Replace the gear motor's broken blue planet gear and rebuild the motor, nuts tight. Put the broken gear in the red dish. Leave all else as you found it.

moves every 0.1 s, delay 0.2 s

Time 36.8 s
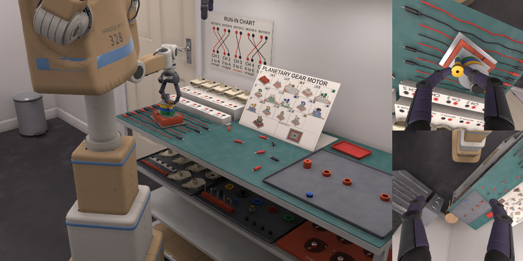C523 R505543548500600500513500599126t500426646i500574647e448485535 L466673731500600500409500541020t500519645i500482646e429618675

L499498499500440499500t500482492i500528487
L499497499500438500500t500483493i500527488
L499497499500438500500
L499498499500439500500i500526488e499496515
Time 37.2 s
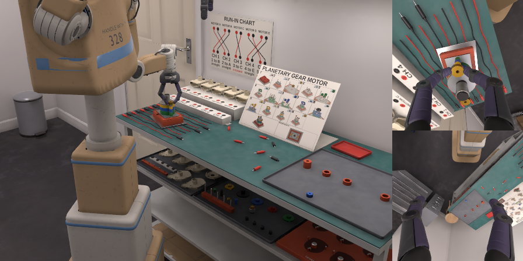C523 R505543548500600500513500599126t500426646i500574647e448484535 L465673731500600500407500463019t500518645i500482646e428618677

L499498499500439500500t500484494i500525489
L499497499500442500500t500485494i500524490
L499498499500464500500i500523490
L499498499t500486494i500522490
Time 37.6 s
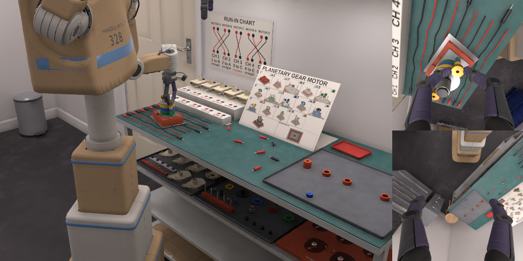C523 R505543548500600500513500599126t500426646i500574647e448484535 L465673731500600500470500405020t500518645i500482646e428617683

L499498499500498499500t500486495i500522491
Lt500487495i500521491
hold
Lt500490496i500516494
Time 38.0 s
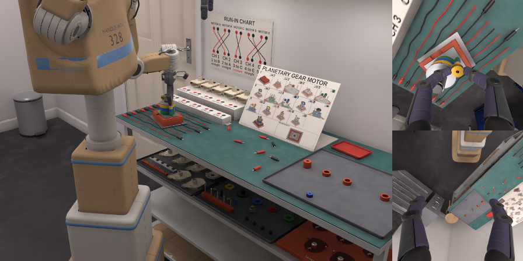C523 R505543548500600500513500599126t500426646i500574647e448484535 L465673731500600500492500400020t500518645i500482646e428616684

Lt500497499i500506498
L499498499500503500500t500501500i500499500
L498498499500516500500t500503500i500497500
L498498499500530500500t500503500
L499498499500545500500
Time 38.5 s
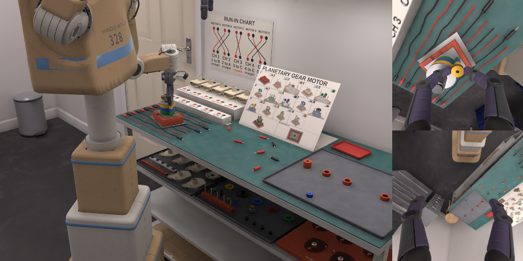C523 R505543548500600500513500599126t500426646i500574647e448484535 L465673731500600500487500401023t500520645i500480646e428616684

L499498499500556500500t500500499i500499500
L499499499501561500500t500501500i500498500
L500499499501561500500
L499498499500563500500t500501501
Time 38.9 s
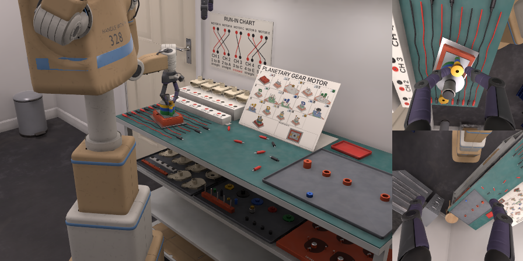C523 R505543548500600500513500599126t500426646i500574647e448484535 L465673731500600499428499431027t500522645i500478646e428617681

L499498500500562500500t500501501
L499498499500562500500
L499498499500557500500e503501496
L499499499500537500500
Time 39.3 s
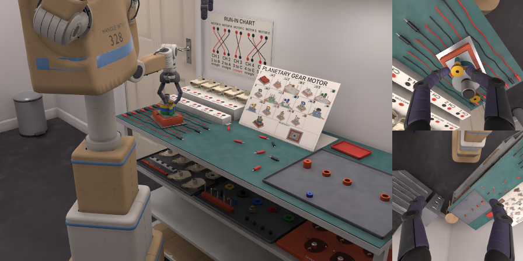C523 R505543548500600500513500599126t500426646i500574647e448484535 L465673731500600499401500514030t500524646i500477646e429618676

hold
hold
hold
Lt500495500i500504500
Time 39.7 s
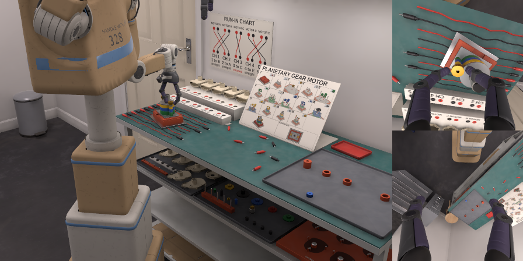C523 R505543548500600500513500599126t500426646i500574647e448485535 L466673731500600499416500554030t500524646i500477646e430619675

L498498500501499500500
Lt500496500i500504500
L499499499501496499500t500494498i500508498
L499499499500485499500t500488495i500519493
L499498499500471500500t500483493i500525489
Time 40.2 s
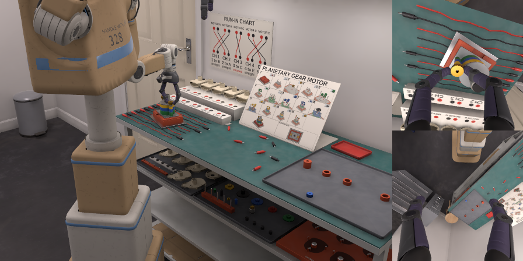C523 R505543548500600500513500599126t500426646i500574647e448485535 L465673731500600500415500553023t500520646i500480647e429619675

L499498499500456500500t500485494i500521491
L499498499500444499500
L499498499500438499500t500486495i500519492
L499498499500438499500t500487495i500518493
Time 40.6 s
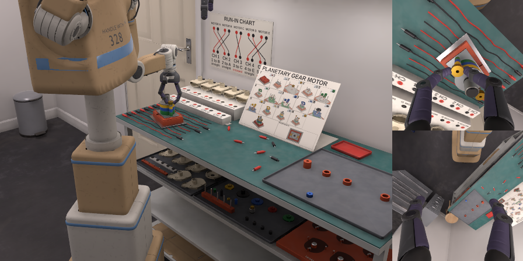C523 R505543548500600500513500599126t500426646i500574647e448485535 L465673731500600500400500508020t500518646i500482646e429618676

L499498499500438500500
L499498499500438500500t500488496i500517494e499496516
L499498499500438499500
L499498499500443499500t500489496i500516494
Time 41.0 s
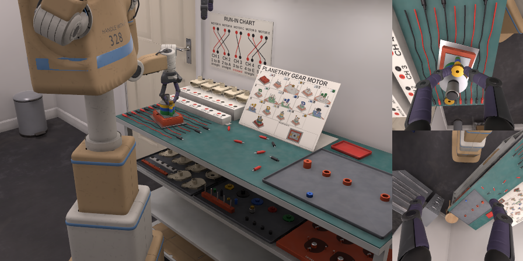C523 R505543548500600500513500599126t500426646i500574647e448485535 L465673731500600501432500426020t500518646i500482646e428618679

L499498499500464499500
L499498499500485500500t500490497i500514495
hold
Lt500491497
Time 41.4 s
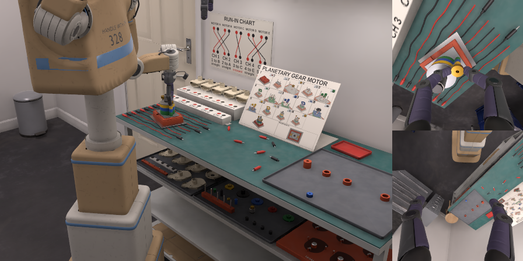C523 R505543548500600500513500599126t500426646i500574647e448484535 L465673731500600501491501400020t500518646i500482646e427616684

Lt500493498i500510497
Lt500498499i500503499
Lt500501500i500499500
Lt500503500i500497500
Lt500504500i500497500
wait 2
Lt500501500i500499500
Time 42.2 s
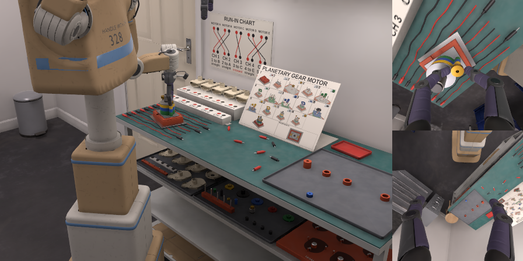C523 R505543548500600500513500599126t500426646i500574647e448484535 L465673731500600501492501400029t500523646i500478647e427616684

L499498499500503500500
L499498499500515500500
L498498499500530500500
L499499499500546500500
L499499499500556500500
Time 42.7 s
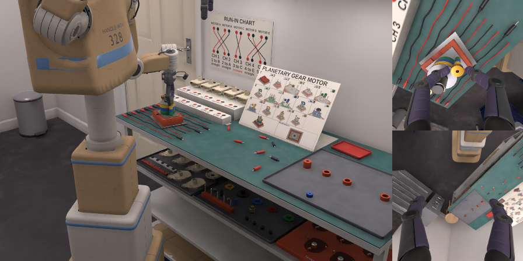C523 R505543548500600500513500599126t500426646i500574647e448484535 L465673731500600500483500401030t500524646i500477647e427616684

L499498499500561500500
L499498500500561500500
L499499500500562500500e502502493
L499499500501561500500
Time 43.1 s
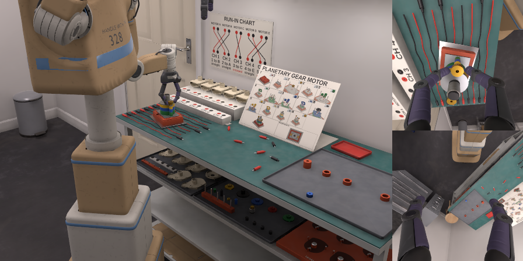C523 R505543548500600500513500599126t500426646i500574647e448484535 L465673731500600500414500449030t500524646i500477647e428618679

L499498499501562500500
L500498499501557501500
L499499499500537501500
L499499499500515500500
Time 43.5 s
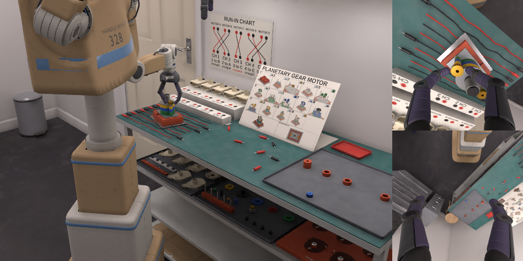C523 R505543548500600500513500599126t500426646i500574647e448485535 L465673731500600500406500534030t500524646i500477647e429619675

hold
hold
L499498500500499500500t500495500i500505500
L499498500500498500500t500493498i500510497
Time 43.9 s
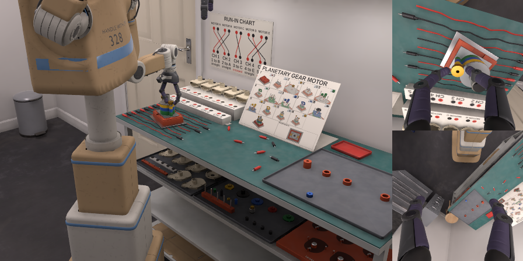C523 R505543548500600500513500599126t500426646i500574647e448485535 L466673731500600500416500555030t500524646i500477647e430619674

L499498499t500496500i500504500
L498498499500496500500t500493497i500511496
L498498499500485500500t500485494i500522491
L499498499500471499500t500481491i500529486
